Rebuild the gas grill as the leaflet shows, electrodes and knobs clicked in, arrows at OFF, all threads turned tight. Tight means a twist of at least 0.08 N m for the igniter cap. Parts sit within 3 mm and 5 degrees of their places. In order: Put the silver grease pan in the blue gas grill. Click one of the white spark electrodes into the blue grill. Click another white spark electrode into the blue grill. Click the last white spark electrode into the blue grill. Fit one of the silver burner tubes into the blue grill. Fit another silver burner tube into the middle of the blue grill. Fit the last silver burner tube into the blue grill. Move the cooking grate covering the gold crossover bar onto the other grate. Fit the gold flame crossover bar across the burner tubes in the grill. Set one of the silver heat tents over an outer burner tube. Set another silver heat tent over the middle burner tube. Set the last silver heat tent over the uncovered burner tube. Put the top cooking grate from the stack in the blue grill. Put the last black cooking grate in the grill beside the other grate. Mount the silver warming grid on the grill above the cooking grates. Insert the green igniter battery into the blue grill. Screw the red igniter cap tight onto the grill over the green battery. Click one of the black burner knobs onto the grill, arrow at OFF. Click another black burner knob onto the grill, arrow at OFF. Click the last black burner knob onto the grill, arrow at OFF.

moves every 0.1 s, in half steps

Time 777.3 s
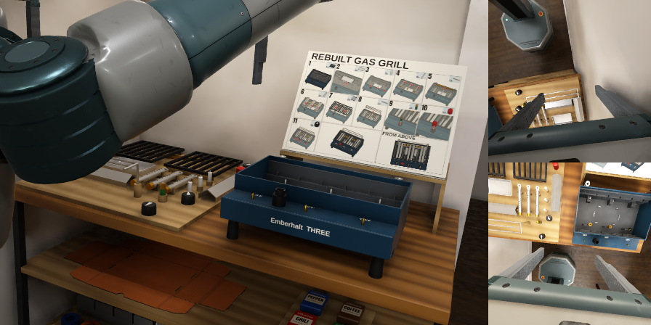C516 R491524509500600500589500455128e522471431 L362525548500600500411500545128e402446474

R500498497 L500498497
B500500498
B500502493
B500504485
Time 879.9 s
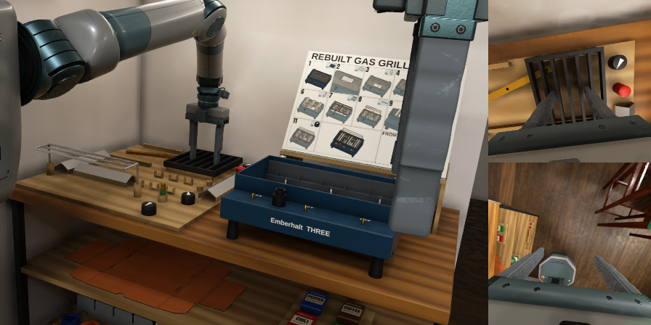C516 R532524338500600500471500404128e460471294 L475603623500600501591501458074e470491549

hold
hold
L499492499
L499478499
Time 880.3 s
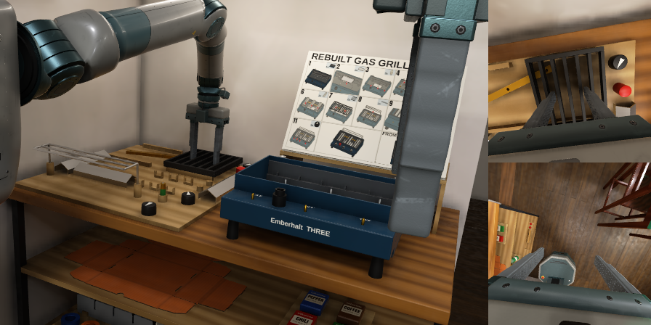C516 R532524338500600500471500404128e460471294 L475602623499600501591501458071e471492549

L496462499500504500500
L492452500500514500500
L479452507500526500500
L466458517500536500500
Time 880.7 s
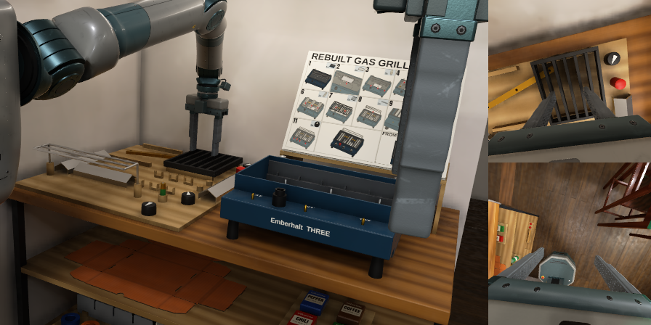C516 R532524338500600500471500404128e460471294 L473595624499600501586501449071e470487548

L455470526500542500500
L451484530500544500500
L449492529499546499500
L449496529499546501500
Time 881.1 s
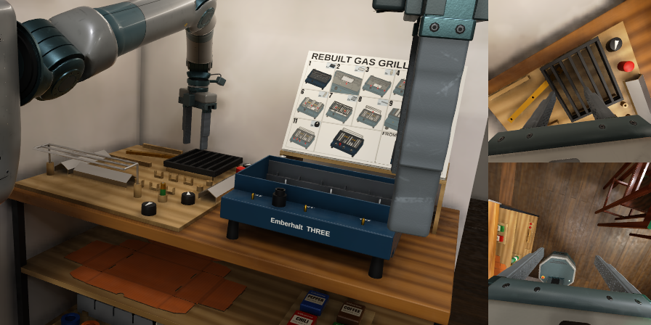C516 R532524338500600500471500404128e460471294 L465592629500600501570501428071e464487552

L449496529499546501461
L449496529500546500500
L452496529500546500500
L452498529500546500500
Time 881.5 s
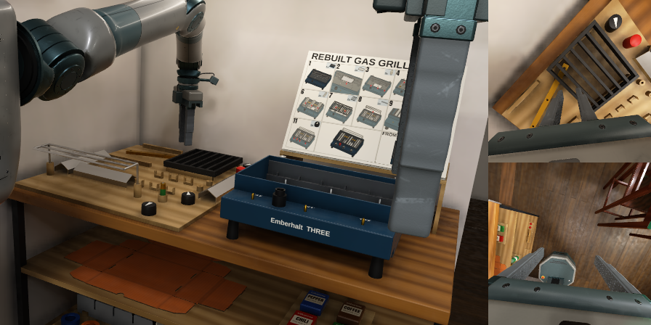C516 R532524338500600500471500404128e460471294 L457592634500600501547501412032e458489556

L452498529500546500500e473530519
L449498529500546500500e475532517
L449496529500546500500e479540518
L448496530500544500500e477548520
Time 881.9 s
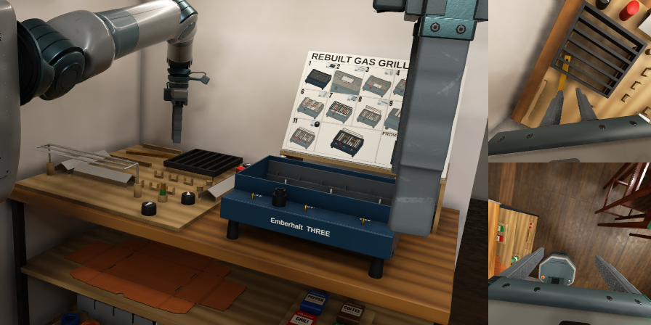C516 R532524338500600500471500404128e460471294 L449592640500600500521500402032e453495559

L446498531500544500500e475552517
L445498533501544501500e469554523
L448500530500542500500e466558520
L453504527500536500500e466560517
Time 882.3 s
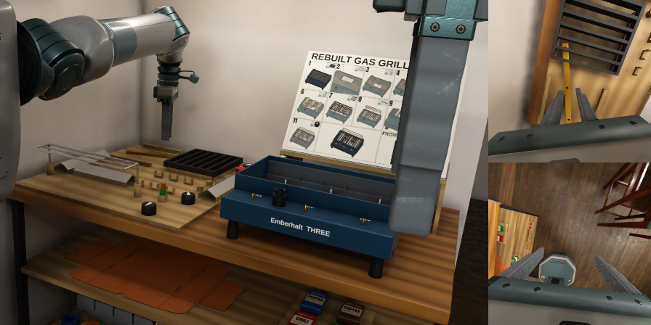C516 R532524338500600500471500404128e460471294 L440592646500600500495500400032e448503563

L465512519500526500500
L479520510
L492518503
L497510500
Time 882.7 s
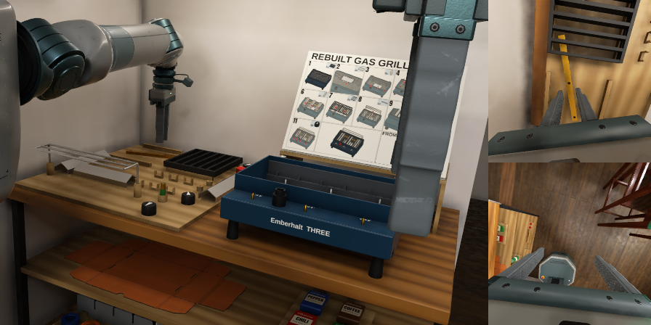C516 R532524338500600500471500404128e460471294 L436595648500600500486500401032e444510565

hold
hold
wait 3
L499500499
hold
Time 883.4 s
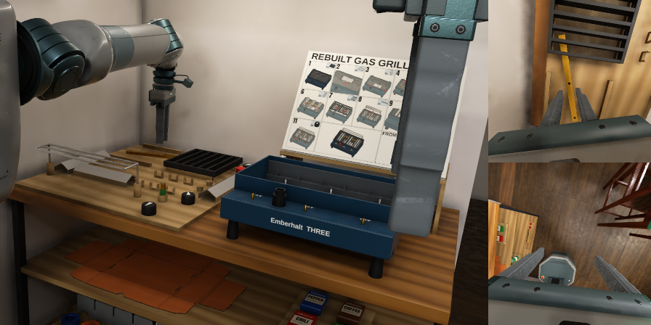C516 R532524338500600500471500404128e460471294 L436596648500600500486500401032e444511565

hold
hold
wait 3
L497514497
L496530496
